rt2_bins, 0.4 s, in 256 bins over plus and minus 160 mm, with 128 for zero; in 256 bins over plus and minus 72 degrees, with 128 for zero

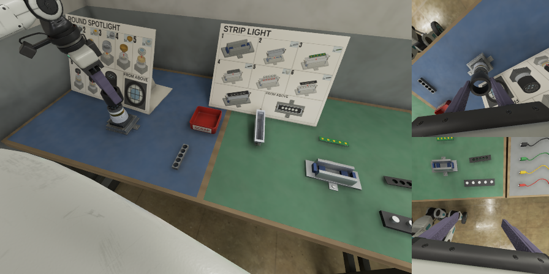R 351 -420 256, 0 0 -100, 0 -100 0, 128. L 418 532 138, 18 -5 -98, 30 95 0, 57. Base. Head 28 50. Camera 138 36 496, 57 30 -77, 47 -88 0

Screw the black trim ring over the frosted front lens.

0 128 128 128 128 128 128 0 123 133 120 128 129 129 158 128 128 128 128 128
